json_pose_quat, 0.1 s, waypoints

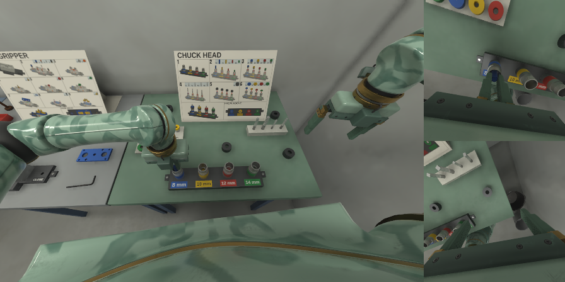R 322 -377 216, 0 -1 -100, -28 -96 1, 110. L 318 88 115, 0 0 -100, -5 -100 0, 13. Base. Camera 122 -9 543, 54 -7 -84, -12 -99 0
{"right": {"position": [0.322, -0.377, 0.216], "rotation": [0.006, 0.990, -0.142, 0.002], "gripper": 0.110}, "left": {"position": [0.318, 0.088, 0.115], "rotation": [0.002, -1.000, 0.027, 0.002], "gripper": 0.013}, "base": [0.000, 0.000, 0.000]}

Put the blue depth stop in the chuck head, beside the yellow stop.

{"left": {"position": [0.318, 0.088, 0.109], "rotation": [0.002, -1.000, 0.027, -0.002], "gripper": 0.009}, "base": [0.000, 0.001, 0.000]}
